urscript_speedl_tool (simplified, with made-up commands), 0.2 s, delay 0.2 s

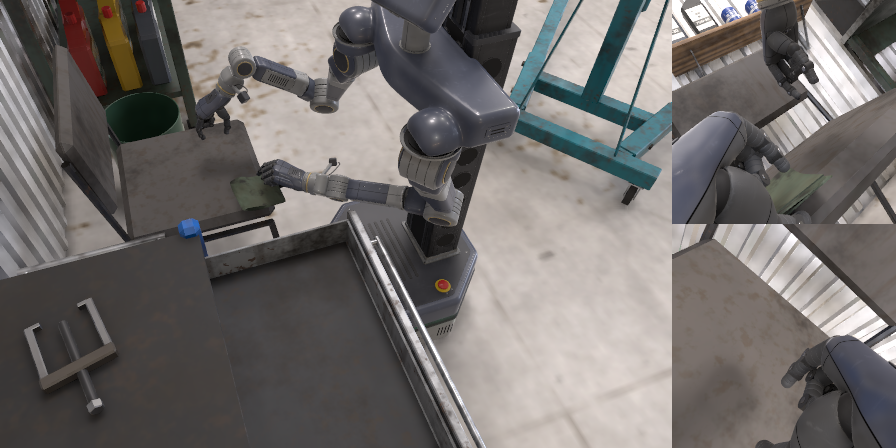R -357 1079 1234, -1 100 0, -93 -1 -37, 35, tips 15 12 125, 15 81 125, 7 44 74, -10 40 66, -21 39 60. L -204 1170 1134, -74 64 22, 61 77 -17, 26, tips 15 -17 125, 15 -71 126, 6 -43 74, -10 -41 66, -21 -39 60. Camera 1664, 0 77 63, 100 0 0

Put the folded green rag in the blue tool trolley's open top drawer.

right: speedl(in_tool([0.000, 0.000, 0.000, 0.00, 0.00, 0.00]), a=5)
right: rq_move(161)
right: set_thumb([0.000, 0.000, 0.000])
right: set_index([0.000, 0.000, 0.000])
right: set_middle([0.000, 0.000, 0.000])
right: set_ring([0.000, 0.000, 0.000])
right: set_little([0.000, 0.000, 0.000])
left: speedl(in_tool([0.000, -0.010, -0.012, 0.00, 0.00, 0.00]), a=5)
left: rq_move(218)
left: set_thumb([0.000, -0.015, 0.000])
left: set_index([0.000, 0.018, 0.000])
left: set_middle([0.000, 0.000, 0.000])
left: set_ring([0.000, 0.000, 0.000])
left: set_little([0.000, 0.000, 0.000])
